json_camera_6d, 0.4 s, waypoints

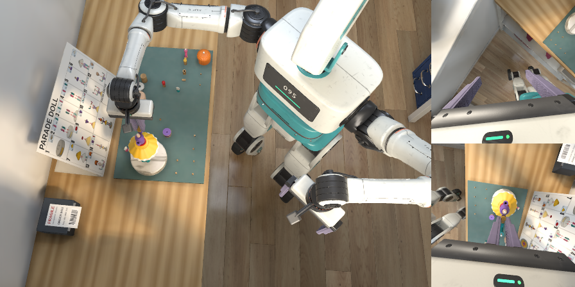R -253 -55 1249, -2 33 94, -100 -7 0, 13. L 237 185 1036, -2 33 94, -69 -69 23, 128. Base. Camera 1436, 2 -33 -94
{"right": {"position": [-0.253, -0.055, 1.249], "rotation": [-0.062, 0.940, -0.334, -0.998, -0.065, 0.002], "gripper": 0.013}, "left": {"position": [0.237, 0.185, 1.036], "rotation": [-0.727, 0.642, -0.244, -0.686, -0.690, 0.230], "gripper": 0.128}, "base": [0.000, 0.000, 0.000]}

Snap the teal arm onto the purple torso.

{"right": {"position": [-0.253, -0.051, 1.261], "rotation": [-0.063, 0.941, -0.334, -0.998, -0.065, 0.003], "gripper": 0.000}, "left": {"position": [0.237, 0.185, 1.036], "rotation": [-0.727, 0.642, -0.243, -0.686, -0.690, 0.230], "gripper": 0.128}, "base": [0.000, 0.000, 0.000]}
